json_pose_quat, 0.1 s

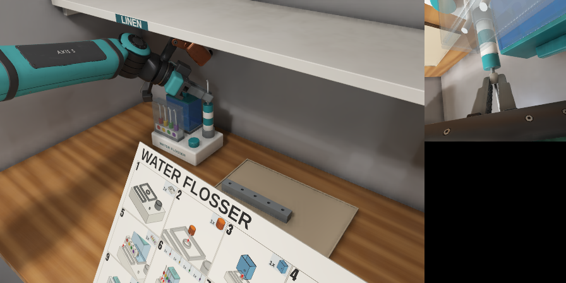R 745 -37 1034, 64 -54 -55, 64 77 0, 12. Camera 92 -566 1456, 65 51 -56, 62 -79 0
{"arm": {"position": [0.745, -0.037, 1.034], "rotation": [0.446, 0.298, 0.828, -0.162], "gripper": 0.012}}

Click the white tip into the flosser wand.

{"arm": {"position": [0.745, -0.038, 1.030], "rotation": [0.445, 0.299, 0.829, -0.162], "gripper": 0.007}}
